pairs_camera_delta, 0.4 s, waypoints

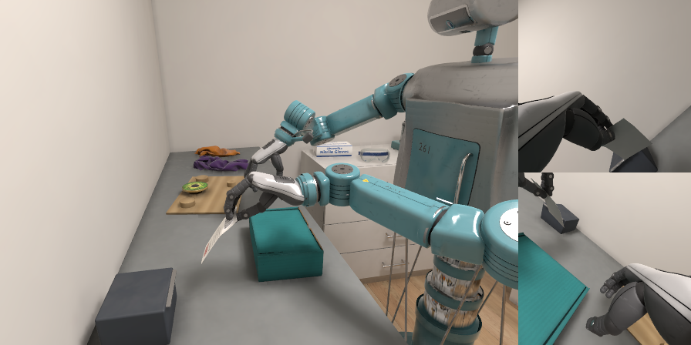R 20 39 863, 4 97 26, -99 7 -11, 50, tips 16 14 125, 21 79 126, 4 79 126. L -50 84 592, -72 69 12, 68 66 32, 0, tips 15 -40 124, 21 -52 124, 4 -55 125. Base. Camera 443, -3 -95 -32

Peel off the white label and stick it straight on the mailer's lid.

R: position x=+0 y=+0 z=+0 grip=+1 thumb thumb_x=+0 thumb_y=+0 thumb_z=+0 index index_x=+0 index_y=+0 index_z=+0 middle middle_x=+0 middle_y=+0 middle_z=+0 | L: position x=+55 y=-21 z=+70 rotation rx=+0.1 ry=+0.5 rz=+0.1 thumb thumb_x=+0 thumb_y=-3 thumb_z=-2 index index_x=+0 index_y=+2 index_z=-1 middle middle_x=+0 middle_y=+2 middle_z=-1 | base forward=+0 left=+0 turn_left=+0.0
